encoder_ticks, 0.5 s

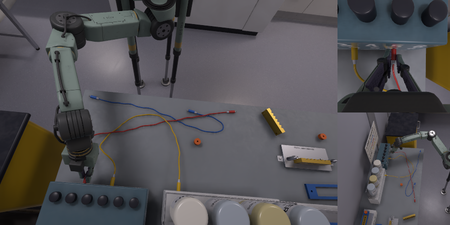R joints 73 104 -88 87 86 -74 28, 813 -318 72, 38 -21 -90, -22 -97 13, 11. Torso joints 611. Base. Camera 887 -87 697, -39 12 -91, 14 99 7
2876,3228,1049,3034,3021,1203,2361,11,611,0,0,2048

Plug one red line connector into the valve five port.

2883,3225,1052,3045,3012,1211,2366,0,611,0,0,2048
